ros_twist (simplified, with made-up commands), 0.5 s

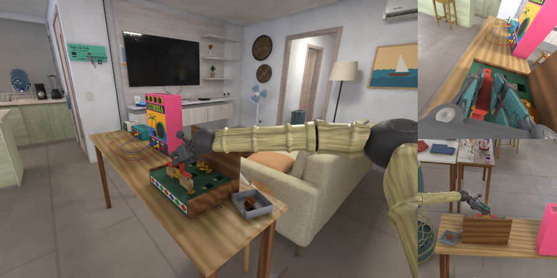R 909 -11 107, 72 43 -55, 51 -86 0, 23. Base. Camera 142 -17 433, 94 -16 -30, -17 -99 0

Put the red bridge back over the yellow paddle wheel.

twist: {linear: {x: 0.001, y: 0.000, z: -0.020}, angular: {x: 0.00, y: 0.00, z: 0.00}}
gripper: {position: 0.016}
cmd_vel: {linear: {x: 0.000, y: 0.000}, angular: {z: 0.000}}
